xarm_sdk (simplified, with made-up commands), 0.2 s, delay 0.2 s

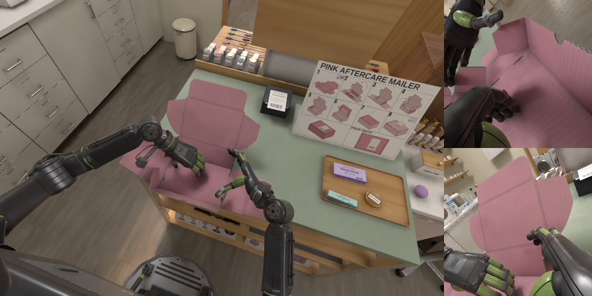R 462 -93 951, -7 93 -37, 100 7 -1, 96, tips 15 -36 107, 21 130 107, 4 130 108, -11 133 103, -30 123 86. L 468 37 868, 8 2 -100, 0 100 2, 73, tips 15 -3 124, 21 -91 125, 4 -91 125, -12 -91 121, -28 -93 108. Base. Camera 146 -167 1580, 54 13 -83, 32 -95 5
right.set_servo_cartesian([462.4, -92.8, 951.4, -179.0, -68.2, 93.0])
right.set_gripper_position(850)
right.move_thumb(15.3, -36.0, 106.6)
right.move_index(21.4, 129.6, 107.5)
right.move_middle(4.4, 130.4, 108.0)
right.move_ring(-10.8, 132.6, 103.0)
right.move_little(-30.2, 123.2, 85.7)
left.set_servo_cartesian([467.7, 36.9, 867.6, 179.0, 4.3, 179.8])
left.set_gripper_position(645)
left.move_thumb(14.8, -3.0, 124.4)
left.move_index(21.1, -90.7, 124.5)
left.move_middle(3.8, -91.1, 124.9)
left.move_ring(-12.5, -91.3, 121.5)
left.move_little(-28.0, -92.6, 107.9)
base.move(0.0, 0.0, 0.0)

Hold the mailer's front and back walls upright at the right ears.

right.set_servo_cartesian([450.0, -92.6, 950.6, -178.6, -68.3, 93.2])
right.move_thumb(15.4, -35.9, 105.7)
right.move_index(21.4, 129.7, 107.4)
right.move_middle(4.5, 130.4, 107.9)
right.move_ring(-13.8, 129.6, 105.2)
right.move_little(-30.9, 124.8, 83.7)
left.set_servo_cartesian([466.9, 38.0, 858.6, 177.2, 4.2, 179.9])
left.set_gripper_position(669)
left.move_thumb(15.0, -3.2, 124.4)
left.move_index(20.9, -96.2, 124.3)
left.move_middle(4.3, -91.5, 124.9)
left.move_ring(-12.5, -91.6, 121.5)
left.move_little(-28.0, -92.5, 107.9)
